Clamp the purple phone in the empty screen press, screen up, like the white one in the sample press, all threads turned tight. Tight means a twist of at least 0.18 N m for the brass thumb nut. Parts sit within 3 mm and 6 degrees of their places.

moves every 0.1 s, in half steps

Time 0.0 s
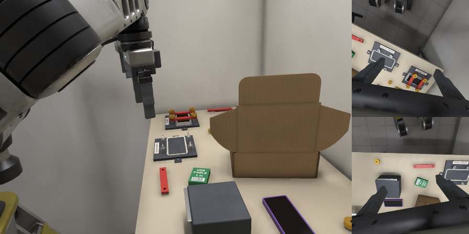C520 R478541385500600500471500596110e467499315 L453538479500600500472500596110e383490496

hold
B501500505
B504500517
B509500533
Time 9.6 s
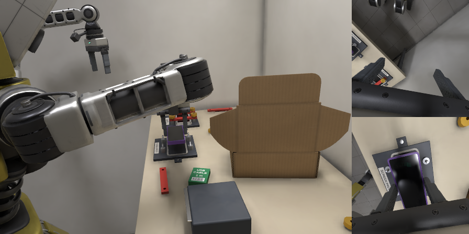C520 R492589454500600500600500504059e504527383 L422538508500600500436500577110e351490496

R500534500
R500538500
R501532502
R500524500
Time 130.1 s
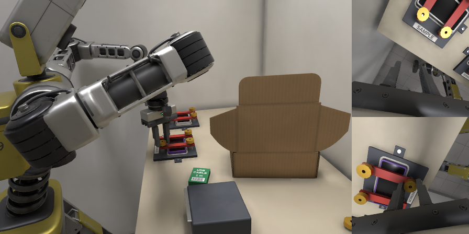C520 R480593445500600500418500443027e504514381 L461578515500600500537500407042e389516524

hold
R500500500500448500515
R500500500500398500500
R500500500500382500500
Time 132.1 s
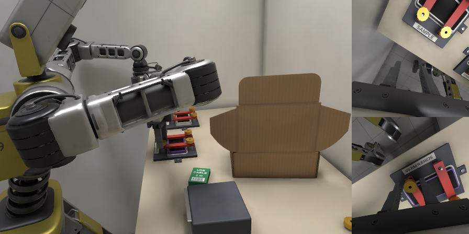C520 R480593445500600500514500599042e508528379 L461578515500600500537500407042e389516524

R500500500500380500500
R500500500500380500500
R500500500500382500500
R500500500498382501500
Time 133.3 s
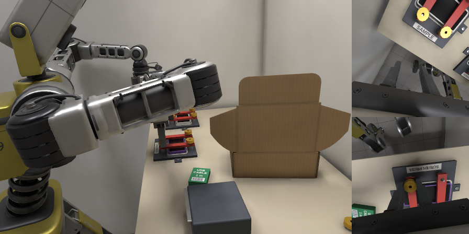C520 R480593444500600500497500600026e508528379 L461578515500600500537500407042e389516524

R500502500500618500500
R500502500500620500500
R498502501500620500500
R498502501500620500500
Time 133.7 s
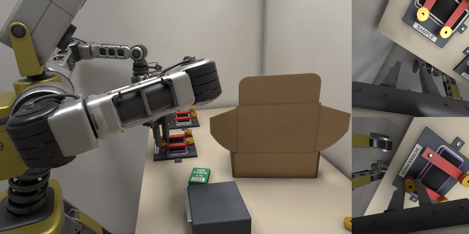C520 R480594444500600500576500565026e508527379 L461578515500600500537500407042e389516524

R500502500500618500500e497484502
R501502502500618500500
R501502502500620500500
R501502502500620500500
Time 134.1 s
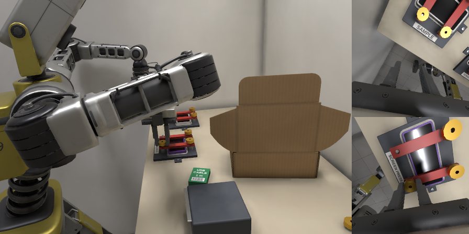C520 R480594444500600500598500481026e507524379 L461578515500600500537500407042e389516524

R501502502500618500500
R501502502500618500500
R501502502500620500500
R501502502500620500500e493480504
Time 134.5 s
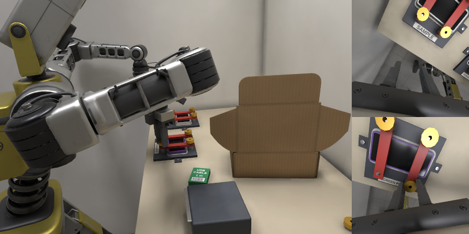C520 R480594444500600500547500412026e506522379 L461578515500600500537500407042e389516524

R501502502500620500500
R501502502499620498500
R501502502499618498500
R502502499500618500500
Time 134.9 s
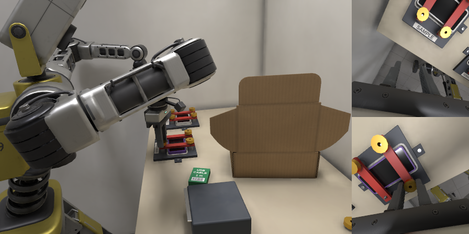C520 R480594445500600500460500408026e505517380 L461578515500600500537500407042e389516524

R502502499500612500500
R502502499500570500500
R500502500500524500500
R500502500500504500500
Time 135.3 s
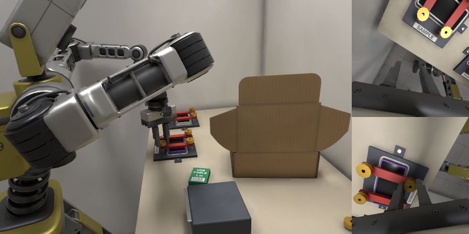C520 R480594445500600500419500442026e504515381 L461578515500600500537500407042e389516524

hold
R502502499500490500517
R502502499500448500500
R500500500500404500500
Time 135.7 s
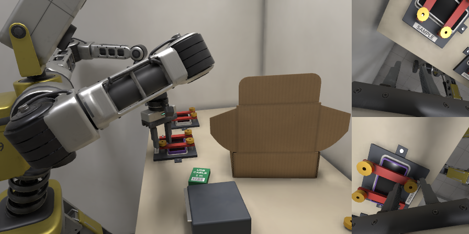C520 R480594444500600500429500430043e504516380 L461578515500600500537500407042e389516524

R498498501500386500500
R500500500500382500500
R500500500500380500500
R501500502500380500500
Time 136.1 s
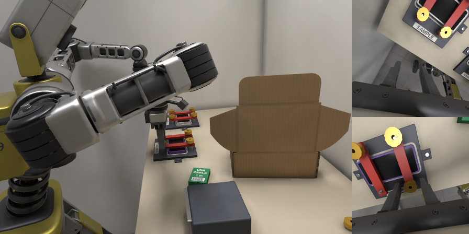C520 R480594444500600500509500400043e506520380 L461578515500600500537500407042e389516524

R500500500500382500500
R500500500500382500500
R500500500500380500500e502506499
R500500500500380500500
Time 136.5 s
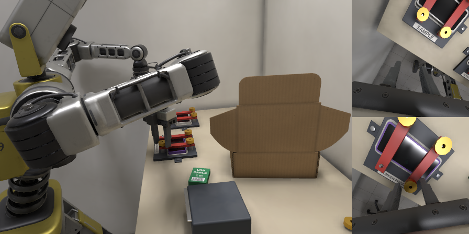C520 R480594445500600500583500445043e507523379 L461578515500600500537500407042e389516524

R500500500500382500500
R500500500500382500500
R500500500500380500500
R500500500500380500500
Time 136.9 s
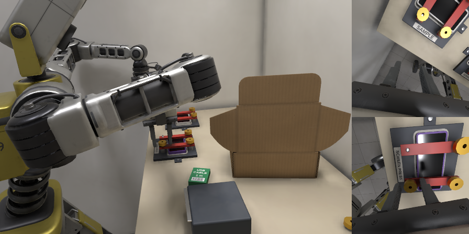C520 R480594445500600500595500531043e507526379 L461578515500600500537500407042e389516524

R500500500500382500500
R500502500500382500500
R500502500498380501500
R500500500498380501500
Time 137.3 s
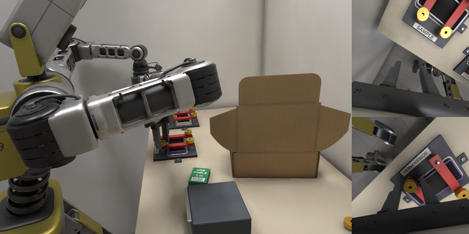C520 R480594445500600500546500589043e508528379 L461578515500600500537500407042e389516524

R500500500500382500500
R500500500500382500500e500500500
R500500500500380500500
R500500500500380500500
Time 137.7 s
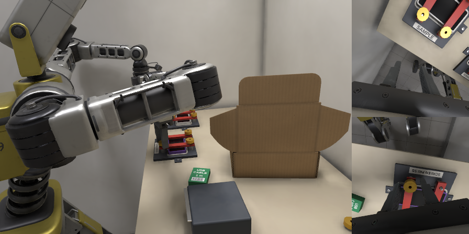C520 R480594445500600500449500586043e508529379 L461578515500600500537500407042e389516524

R500500500500382500500
R500500500500398500477
R500500500500480500500
R500500500500570500500
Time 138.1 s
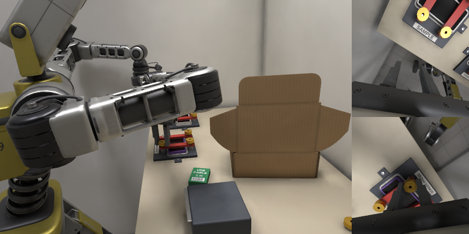C520 R480594445500600500410500543027e508531379 L461578515500600500537500407042e389516524

R500500500500612500500
R500500500500618500500
R500500500500618500500e498486501
R500500500500620500490
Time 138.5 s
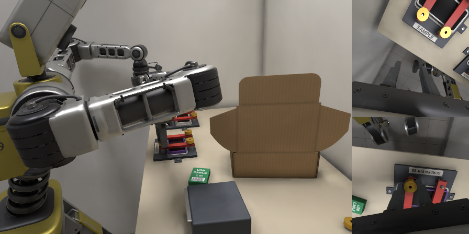C520 R480594444500600500474500597027e508529379 L461578515500600500537500407042e389516524

R500500500500620500500
R500500500500620500500
R500500500500620500500
R500500500500620500500
